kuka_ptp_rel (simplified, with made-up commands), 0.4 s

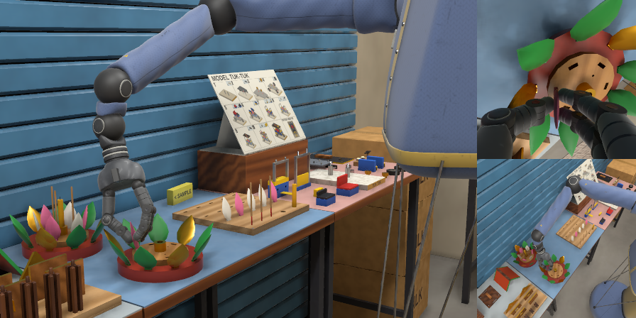R joints 92 20 -117 87 -55 25 -27, 742 21 61, -29 28 -91, -95 -15 26, 2, tips 0 -14 176, 15 11 178, -15 11 178. Torso joints 815. Base. Camera 275 1370 503, 16 -97 -19, -99 -16 -1

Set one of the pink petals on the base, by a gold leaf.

PTP_REL {A1 -0.12, A2 -0.02, A3 -0.06, A4 -0.17, A5 0.05, A6 -0.01, A7 -0.14}
GRIP(11.0)
SET_thumb({thumb_x 0.0, thumb_y -8.8, thumb_z 1.4})
SET_index({index_x 0.0, index_y 8.5, index_z 1.3})
SET_middle({middle_x 0.0, middle_y 7.7, middle_z 1.3})
